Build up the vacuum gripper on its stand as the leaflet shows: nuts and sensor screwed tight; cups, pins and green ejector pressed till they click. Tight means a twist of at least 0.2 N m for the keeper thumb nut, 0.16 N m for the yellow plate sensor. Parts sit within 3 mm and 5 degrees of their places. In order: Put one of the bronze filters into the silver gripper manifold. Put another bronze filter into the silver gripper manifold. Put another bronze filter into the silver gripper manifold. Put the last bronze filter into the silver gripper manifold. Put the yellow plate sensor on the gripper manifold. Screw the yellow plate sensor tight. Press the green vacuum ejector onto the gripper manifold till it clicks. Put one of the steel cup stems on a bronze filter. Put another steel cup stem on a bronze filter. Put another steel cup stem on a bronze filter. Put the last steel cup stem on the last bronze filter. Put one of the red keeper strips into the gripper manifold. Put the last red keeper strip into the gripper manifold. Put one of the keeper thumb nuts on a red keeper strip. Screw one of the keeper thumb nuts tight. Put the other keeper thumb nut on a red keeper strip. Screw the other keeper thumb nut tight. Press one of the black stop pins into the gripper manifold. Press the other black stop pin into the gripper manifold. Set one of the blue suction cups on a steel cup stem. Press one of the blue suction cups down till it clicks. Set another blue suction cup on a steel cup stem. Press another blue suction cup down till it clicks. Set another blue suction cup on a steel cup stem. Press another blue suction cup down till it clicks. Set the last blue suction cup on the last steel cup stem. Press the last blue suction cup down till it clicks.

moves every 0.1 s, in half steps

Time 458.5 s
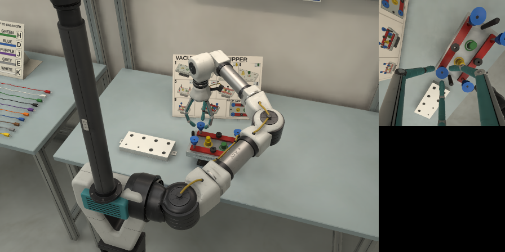C543 R503775544500600500470500405043t500472699i524514700m475514700e554713472

Rt500505500i495498500m505497500
R499506497500498500500i496497500m505497500
Rt500505500i496497500m504498500
R499498497500500500500i496497499m505497499
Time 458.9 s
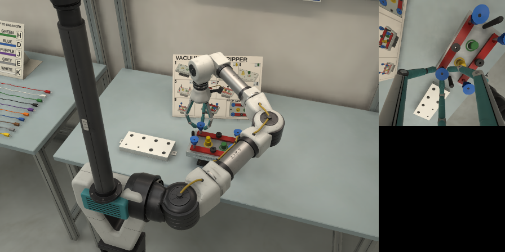C543 R503776544500600500470500404033t500477699i520511700m480511700e554714471

Rt500511497i485492495m515491495
R496498499500500500500t500516494i479488491m522487491
Rt500514495i482490493m519489492
R498496499501502498500t500511496i484490494m517490493
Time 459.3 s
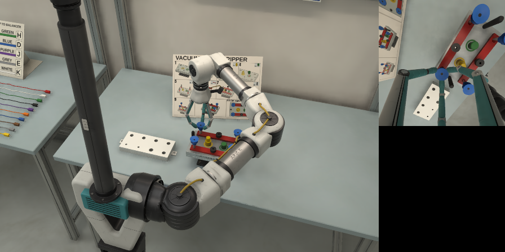C543 R503777544500600500471500404027t500480698i517510699m483510699e554714471

Rt500512496i482489493m518490493
R498494499t500514495i480488492m520489492
R498492499500500500500t500516495i478487491m523487491
Rt500518494i476485490m525485489
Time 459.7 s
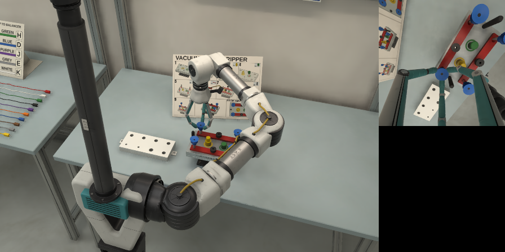C543 R503777544500600500470500405027t500480698i517510699m483510699e554714472

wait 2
Rt500517495m525486490
Rm524486490
hold
Rt500516495i477486491
Rt500515495i478486491m523487491
Ri479487491m522487491
Rt500511497i484490494m517490494
Rt500504499i494497498m506497498
R496492499500498500500t500499500i501500500m499500500
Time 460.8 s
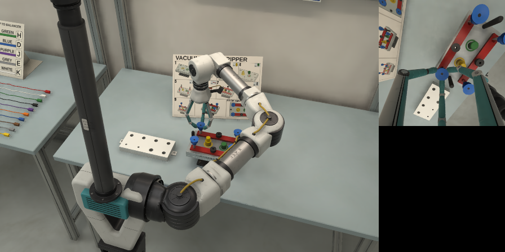C543 R503776544500600500470500405028t500480698i518511699m482511699e554714471

Rt500499500i501500500m499500500
R497490497500500500500t500498500i501500500m499500500
R497470497t500498500i501501500m499501500e498484499
R499442497t500495500i504502500m496503500e497468497
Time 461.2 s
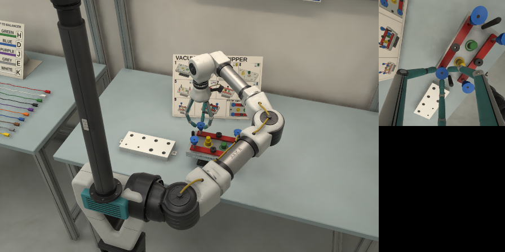C543 R503774544500600500470500405034t500477699i520512699m480512700e554713471

R498402499t500495501i505503500m495503500
R496378499i504502500
R496374499m499500500
R497390497
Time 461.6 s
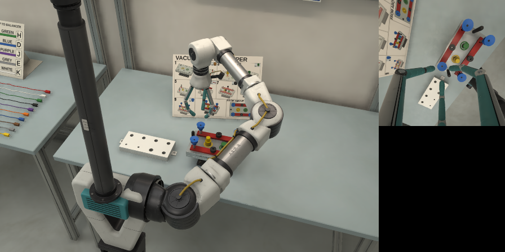C543 R503757544500600500470500405044t500472700i525515699m475514700e552705472

R497424497
hold
R496482499
hold
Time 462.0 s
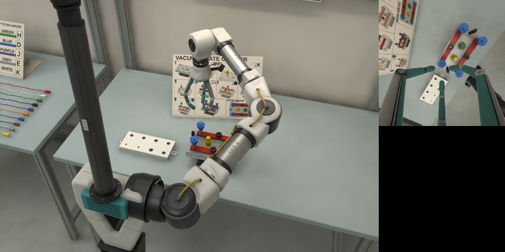C543 R503750544500600500470500405044t500472700i525515699m476514700e550701472

hold
hold
hold
hold
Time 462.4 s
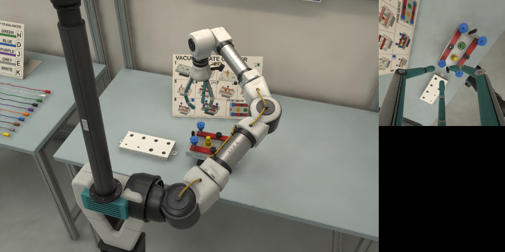C543 R503750544500600500470500405044t500472700i525515699m476514700e550701472

hold
hold
hold
hold
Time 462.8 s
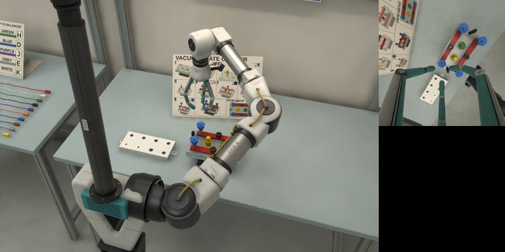C543 R503750544500600500470500405044t500472700i525515699m476514700e550701472

done
